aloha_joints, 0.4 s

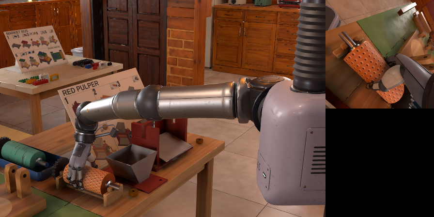R joints 85 18 -60 36 -94 76 68, 526 -437 47, -20 -28 -94, 53 78 -35, 60, tips 13 5 105, 17 78 107, 4 77 105, -11 78 102. Torso joints 766. Base. Camera 351 727 656, -4 -95 -32, -100 4 1
[1.477, 0.309, -1.052, 0.633, -1.641, 1.320, 1.183, 0.74, 0.013, 0.005, 0.105, 0.017, 0.078, 0.107, 0.004, 0.077, 0.105, -0.011, 0.078, 0.102, 0.766, 0.000, 0.000, 0.000]

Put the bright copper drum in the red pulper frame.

[1.638, 0.233, -1.107, 0.820, -1.671, 1.391, 1.131, 0.56, 0.017, 0.056, 0.087, 0.016, 0.054, 0.107, 0.004, 0.059, 0.102, -0.010, 0.069, 0.102, 0.766, 0.000, 0.000, 0.000]
